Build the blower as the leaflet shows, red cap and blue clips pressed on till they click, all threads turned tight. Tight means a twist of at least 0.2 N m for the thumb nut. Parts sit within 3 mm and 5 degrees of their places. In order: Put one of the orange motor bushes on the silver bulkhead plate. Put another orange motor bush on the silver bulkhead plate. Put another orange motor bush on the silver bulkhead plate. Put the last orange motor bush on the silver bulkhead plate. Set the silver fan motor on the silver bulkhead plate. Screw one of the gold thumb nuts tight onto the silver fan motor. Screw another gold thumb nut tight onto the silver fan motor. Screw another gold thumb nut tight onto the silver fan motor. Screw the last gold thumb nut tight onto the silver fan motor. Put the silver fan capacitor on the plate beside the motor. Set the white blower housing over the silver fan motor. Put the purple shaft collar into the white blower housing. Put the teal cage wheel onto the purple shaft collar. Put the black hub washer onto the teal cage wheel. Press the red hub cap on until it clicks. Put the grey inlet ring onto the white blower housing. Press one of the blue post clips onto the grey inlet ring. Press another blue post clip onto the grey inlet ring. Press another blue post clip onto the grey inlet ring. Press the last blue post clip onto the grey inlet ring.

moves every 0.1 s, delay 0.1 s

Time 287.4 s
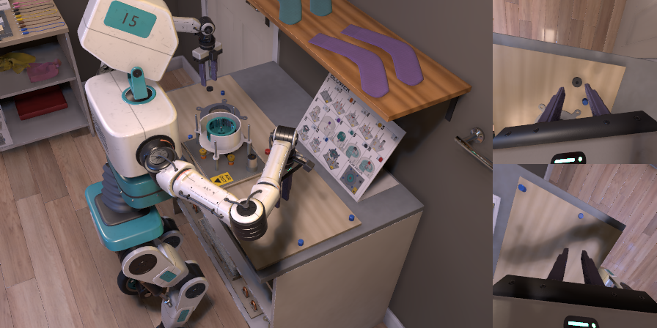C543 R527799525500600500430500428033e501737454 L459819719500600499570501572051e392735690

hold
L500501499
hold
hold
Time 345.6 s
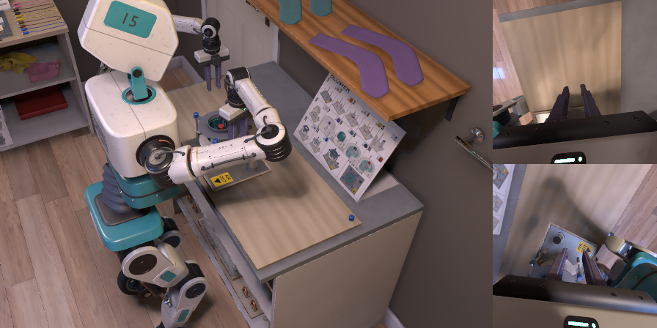C543 R495786578499600501430500428038e518721506 L466799680500600500588500547029e392729689

R545515478
R546514478
R546514477
R545514477
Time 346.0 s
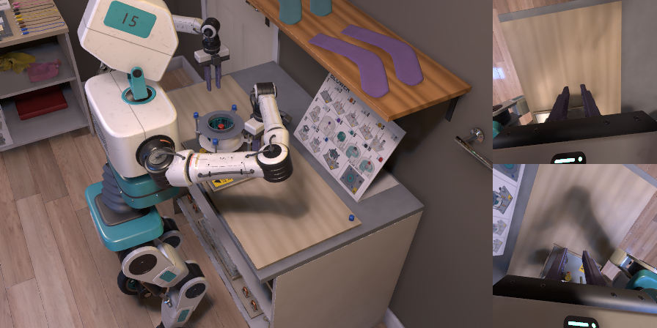C543 R515793568499600501431500428038e518727493 L466799680500600500588500547029e392729689

R545514478
R545514478
R545514478
R546514478
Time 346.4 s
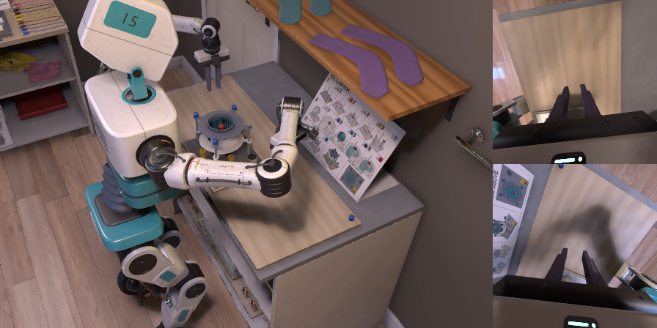C543 R538800557499600500430500428038e517733484 L466799680500600500588500547029e392729689

R546514478e499504496
R545514478
R545513478
R545514478
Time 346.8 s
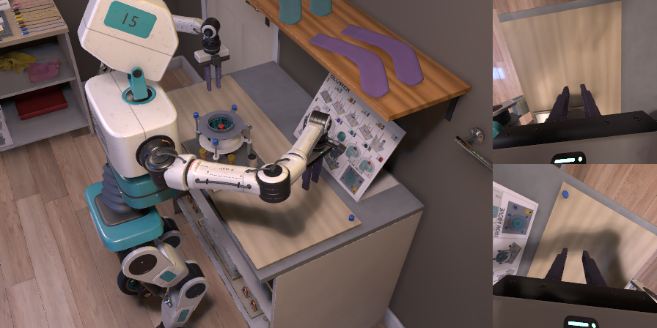C543 R558806547499600500430499428038e518736484 L466799680500600500588500547029e392729689

R546514478
R546514479
R544513480
R537513483
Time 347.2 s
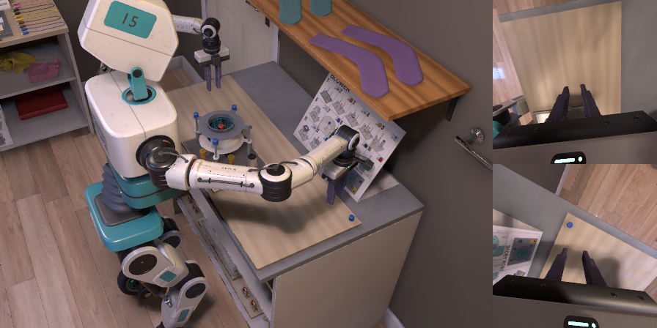C543 R577812537499600500430499428038e520740492 L466799680500600500588500547029e392729689

R528514488
R518514493
R509511498
R504506501
